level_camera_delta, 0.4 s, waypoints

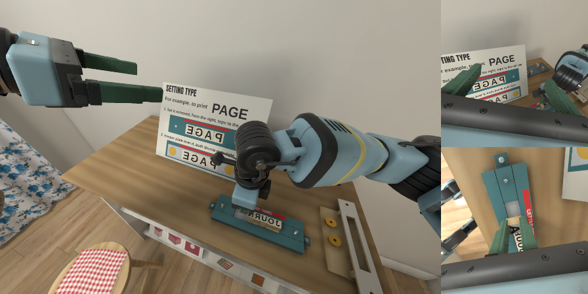R 66 376 196, 3 100 1, 35 -2 94, 19. L -133 76 257, 73 31 61, 61 11 -78, 110. Base. Camera 1272, 0 66 75, 100 0 0

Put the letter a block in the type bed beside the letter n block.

R499508499500501501496 L501500500 B500500500
